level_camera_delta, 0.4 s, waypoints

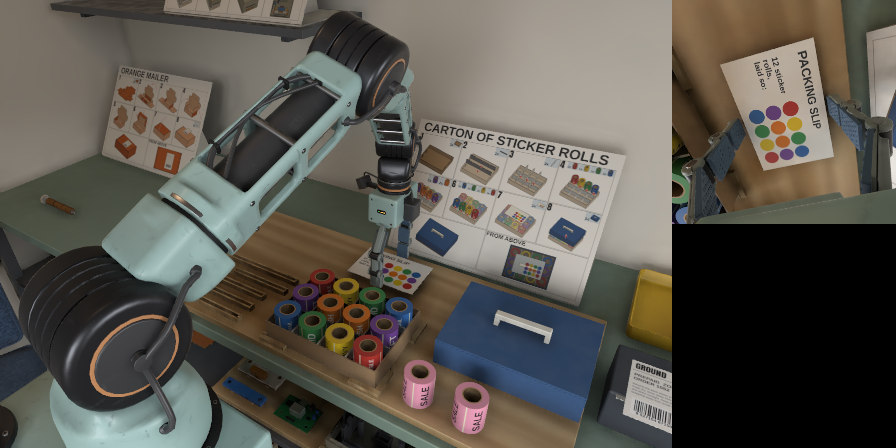R 98 624 830, -1 100 -1, 54 1 84, 107. Base. Camera 664, -1 53 85, 100 3 0

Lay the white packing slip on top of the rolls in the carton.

R500500500500500500489 B500500500
